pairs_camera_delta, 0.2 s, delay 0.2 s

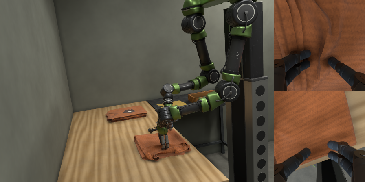R 215 230 1543, 12 97 20, 11 -21 97, 32, tips 0 -26 145, 12 24 147, -12 24 147. L 155 321 1418, 9 94 33, -21 -31 93, 33, tips 0 25 145, 12 -25 146, -12 -24 147. Base. Camera 646, -12 -97 -20

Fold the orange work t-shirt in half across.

R: position x=+0 y=+0 z=+0 grip=-1 thumb thumb_x=+0 thumb_y=+0 thumb_z=+0 index index_x=+0 index_y=+0 index_z=+0 middle middle_x=+0 middle_y=+0 middle_z=+0 | L: position x=+4 y=+4 z=-24 grip=-1 index index_x=+0 index_y=+0 index_z=+1 middle middle_x=+0 middle_y=+0 middle_z=+0 | base forward=+0 left=+0 turn_left=+0.0
